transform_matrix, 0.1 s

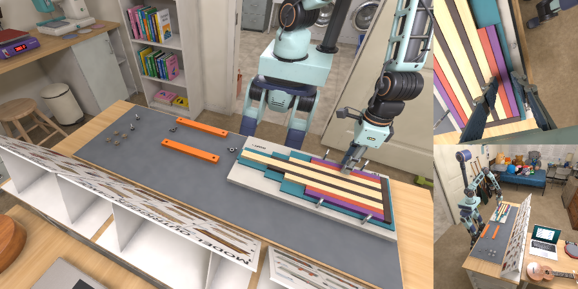R 365 297 72, 0 0 -100, -100 0 0, 37. Base. Camera 950 106 610, -64 -31 -71, -42 91 -1
matrix: 0.002 -1.000 0.002 0.365 -1.000 -0.002 0.000 0.297 0.000 -0.002 -1.000 0.072; gripper: 0.037
base: 0.000 0.000 0.000

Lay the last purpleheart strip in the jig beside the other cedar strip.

matrix: -0.001 -1.000 -0.001 0.362 -1.000 0.001 0.001 0.286 -0.001 0.001 -1.000 0.084; gripper: 0.036
